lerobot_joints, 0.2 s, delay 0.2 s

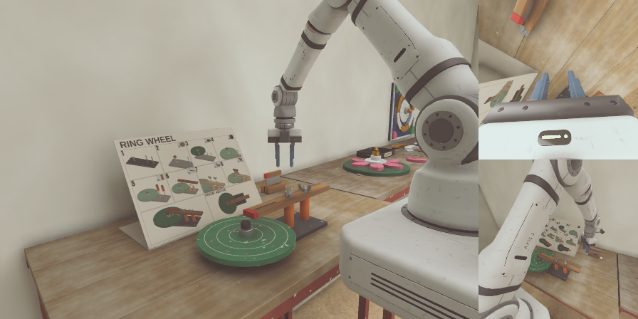R joints 11 36 100 0 44 33, 598 -105 141, -1 1 -100, -70 -71 0, 34. Torso joints 534. Base. Camera -136 612 370, 80 -57 -20, -59 -81 -3
{"j1.pos": 11.1, "j2.pos": 36.1, "j3.pos": 100.1, "j4.pos": 0.3, "j5.pos": 44.3, "j6.pos": 33.0, "grip.pos": 31, "t1.pos": 534.5, "forward.pos": 0.0, "left.pos": 0.0, "turn_left.pos": 0.0}

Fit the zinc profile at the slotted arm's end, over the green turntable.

{"j1.pos": 13.3, "j2.pos": 48.9, "j3.pos": 78.0, "j4.pos": 0.2, "j5.pos": 53.0, "j6.pos": 59.0, "grip.pos": 31, "t1.pos": 534.5, "forward.pos": 0.0, "left.pos": 0.0, "turn_left.pos": 0.0}
